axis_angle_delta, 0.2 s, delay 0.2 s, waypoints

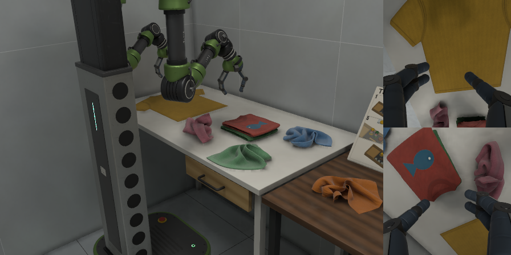R 419 -129 971, 0 0 -100, -90 43 0, 60, tips 0 -39 145, 12 38 147, -12 38 147. L 379 330 971, 0 0 -100, 97 -24 0, 60, tips 0 39 145, 12 -38 147, -12 -38 147. Base. Camera -698 -1332 1479, 55 74 -38, 79 -61 -5

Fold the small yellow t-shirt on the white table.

right position: 0.0 0.0 -4.0; rotation: 0.45 -0.29 -0.84 0.2; gripper: 6.0; thumb: 0.0 0.0 0.0; index: 0.0 0.0 0.0; middle: 0.0 0.0 0.0
left position: 0.0 0.0 -4.0; rotation: 0.19 -0.03 -0.98 0.5; gripper: 6.1; index: 0.0 -0.1 0.0; middle: 0.0 -0.1 0.0
base: 0.0 0.0 0.0
